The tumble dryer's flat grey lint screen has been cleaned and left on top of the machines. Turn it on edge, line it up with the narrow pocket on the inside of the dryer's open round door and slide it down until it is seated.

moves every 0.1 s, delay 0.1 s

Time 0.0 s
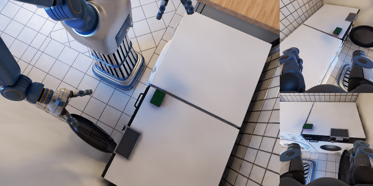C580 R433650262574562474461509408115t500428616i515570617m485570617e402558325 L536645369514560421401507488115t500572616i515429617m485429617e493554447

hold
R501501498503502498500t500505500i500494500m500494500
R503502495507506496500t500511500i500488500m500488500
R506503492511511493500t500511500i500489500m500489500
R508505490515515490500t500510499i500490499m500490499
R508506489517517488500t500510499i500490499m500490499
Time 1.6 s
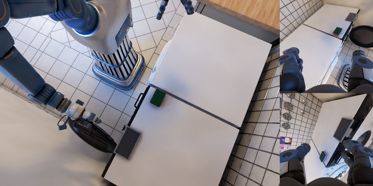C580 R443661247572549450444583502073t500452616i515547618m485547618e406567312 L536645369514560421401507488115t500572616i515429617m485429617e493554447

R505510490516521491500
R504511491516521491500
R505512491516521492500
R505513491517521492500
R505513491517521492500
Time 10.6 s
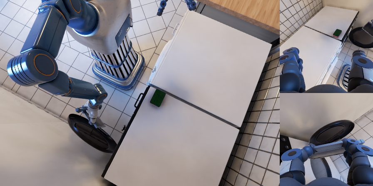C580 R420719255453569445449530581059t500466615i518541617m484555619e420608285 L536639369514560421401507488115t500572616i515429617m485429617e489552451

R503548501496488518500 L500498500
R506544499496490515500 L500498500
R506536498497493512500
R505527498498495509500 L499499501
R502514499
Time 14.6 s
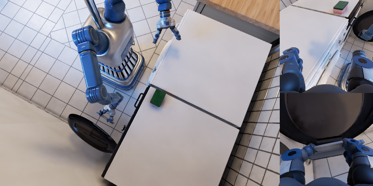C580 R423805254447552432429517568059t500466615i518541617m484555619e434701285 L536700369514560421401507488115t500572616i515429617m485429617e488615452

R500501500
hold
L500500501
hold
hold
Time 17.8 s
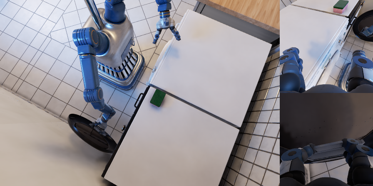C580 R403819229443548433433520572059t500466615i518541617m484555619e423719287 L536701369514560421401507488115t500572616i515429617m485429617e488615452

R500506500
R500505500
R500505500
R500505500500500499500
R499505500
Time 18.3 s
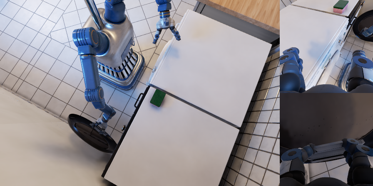C580 R403822229443549433433521572059t500466615i518541617m484555619e423723289 L536701369514560421401507488115t500572616i515429617m485429617e488615452

R499505499
R500505500
R500505500
R500505500
R500505500
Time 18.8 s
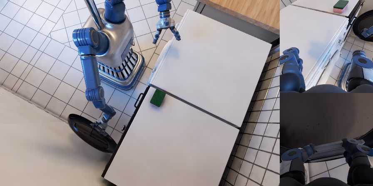C580 R403825228444549433433521572059t500466615i518541617m484555619e423726290 L536701369514560421401507488115t500572616i515429617m485429617e488615452

R499505500
R500507501
R500499501
hold
hold
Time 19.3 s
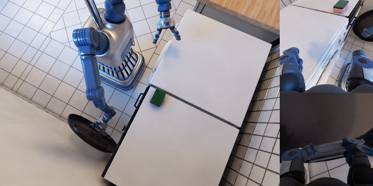C580 R403825228444549433433521572059t500467615i519540617m484555619e423726290 L536701369514560421401507488115t500572616i515429617m485429617e488615452

R500500500
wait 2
R500500501t500508497i498486497m500503500
Rt500501500i500497500m500501500
Rt500499500i500501500
Rt500499500m500501500
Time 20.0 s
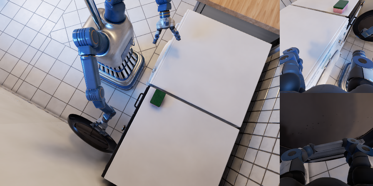C580 R403825228444549433433521572061t500466615i520542618m484556619e423727290 L536701369514560421401507488115t500572616i515429617m485429617e488615452

Rt500498500i499501500m500502500
Rt500498500i499502500m500503500
Rt500488500i498510500m500509500
Rt500481500i497512499
Rt500484501i497508500m500508499
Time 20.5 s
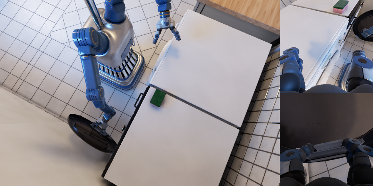C580 R403825228444549433433521572078t500456615i518548618m484564620e423727290 L536701369514560421401507488115t500572616i515429617m485429617e488615452

Ri497505499m500503498
Rt500496500i497504500m500500498
R500500501i496504500m500498499
Rm500497499
R501498502i495503500m500497499
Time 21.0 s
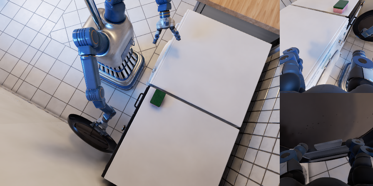C580 R403825229443549433433520572089t500446616i517552617m484563618e424726290 L536701369514560421401507488115t500572616i515429617m485429617e488615452

R503495504m500496499
R505491506i496503499m500496499
R508485510i499500500m500496500
R513480516i501499500m500496500
R517475522i502498500m500496500
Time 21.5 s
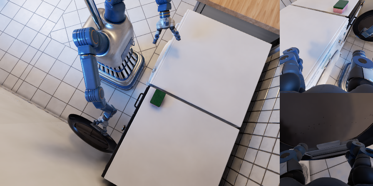C580 R407819234444549433433521571088t500446616i513554617m484558617e425717287 L536701369514560421401507488115t500572616i515429617m485429617e488615452

R521471528m500495500
R522470529m500496500
R521472528
R519476525
R515481519
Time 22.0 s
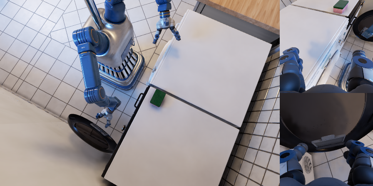C580 R418803249444549433433521571085t500446616i515553617m484554617e432701285 L536701369514560421401507488115t500572616i515429617m485429617e488615452

R510487513
R504494506
hold
hold
R500500500
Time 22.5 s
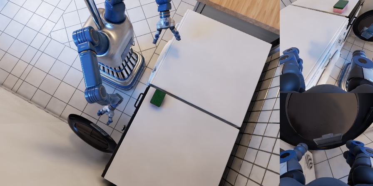C580 R421800252444549433433521572085t500446616i515553617m484553617e433698285 L536701369514560421401507488115t500572616i515429617m485429617e488615452

hold
hold
hold
hold
hold
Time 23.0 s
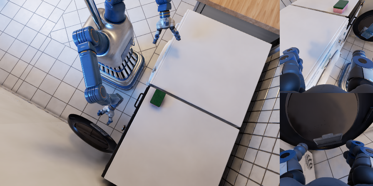C580 R421800252444549433433521572085t500446616i515553617m484553617e433698285 L536701369514560421401507488115t500572616i515429617m485429617e488615452

done
